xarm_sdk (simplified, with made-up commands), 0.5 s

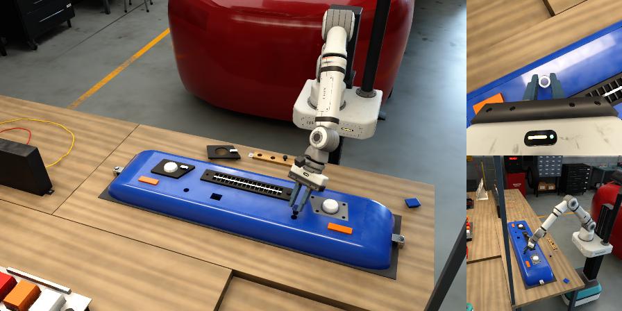R 733 37 121, 52 -20 -83, -35 -93 0, 22. Base. Camera 1667 212 1060, -73 -30 -62, -36 93 -2
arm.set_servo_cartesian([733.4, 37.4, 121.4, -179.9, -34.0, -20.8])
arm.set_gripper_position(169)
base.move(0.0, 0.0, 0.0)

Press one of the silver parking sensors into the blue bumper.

arm.set_servo_cartesian([741.0, 34.8, 103.4, -179.9, -34.1, -20.8])
arm.set_gripper_position(78)
base.move(-0.1, 0.0, 0.0)
